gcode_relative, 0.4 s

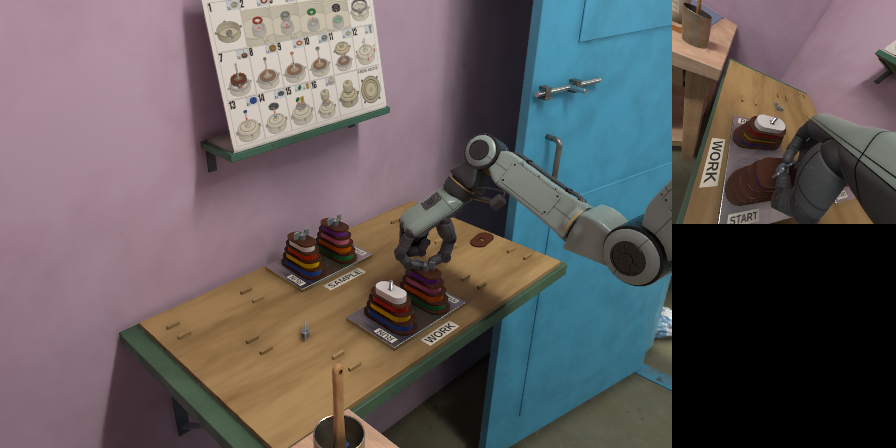R 589 221 102, 0 0 -100, 27 96 0, 6, tips 21 38 128, 24 74 130, 8 52 90, -13 49 80. Base. Camera -330 842 777, 81 -37 -46, -43 -90 -2

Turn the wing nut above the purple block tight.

G91 G1 X0.3 Y-1.6 Z0.3 A0.1 B0.2 C-31.0 S5.3
M100 (thumb) 0.3 0.3 1.3
M100 (index) -0.7 0.7 1.0
